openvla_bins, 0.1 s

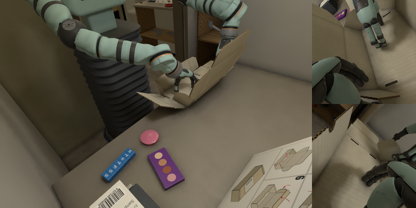R 119 -58 727, 13 76 63, 89 -38 27, 63, tips 13 1 104, 18 78 106, 4 77 105. L 257 -149 731, 19 61 77, 38 -77 51, 39, tips 13 -14 104, 18 -65 105, 4 -66 105. Base. Camera 1286, -12 -76 -63

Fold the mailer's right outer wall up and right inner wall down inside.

128 128 128 128 128 128 209 128 128 128 128 128 128 127 129 128 127 129 127 128 128 128 102 128 127 128 128 129 128 128 129 128 128 128 128
